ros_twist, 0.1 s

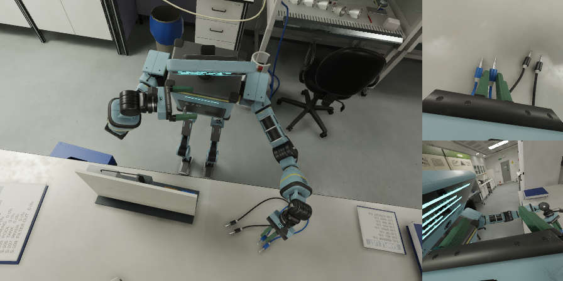R 381 -7 479, -32 94 -7, 95 32 -3, 110. L 694 405 50, 45 -41 -79, -68 -74 -1, 16. Base. Camera 916 91 1123, -52 -1 -85, -17 98 10

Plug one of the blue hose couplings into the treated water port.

right_twist: {linear: {x: 0.000, y: 0.000, z: 0.000}, angular: {x: 0.00, y: 0.00, z: 0.00}}
right_gripper: {position: 0.110}
left_twist: {linear: {x: -0.003, y: 0.089, z: 0.195}, angular: {x: -0.08, y: 0.01, z: 0.14}}
left_gripper: {position: 0.000}
cmd_vel: {linear: {x: 0.000, y: 0.000}, angular: {z: 0.00}}
